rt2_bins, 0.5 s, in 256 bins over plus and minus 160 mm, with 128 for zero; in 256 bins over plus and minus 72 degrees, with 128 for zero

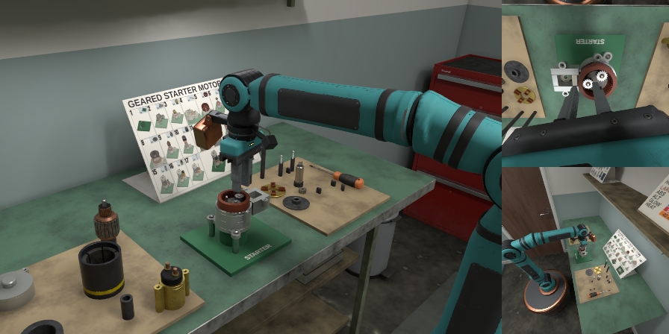R 570 -12 156, 0 0 -100, -6 100 0, 27. Base. Camera 8 739 654, 52 -73 -44, -80 -59 4

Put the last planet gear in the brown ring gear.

0 128 41 132 129 128 104 140 128 128 128
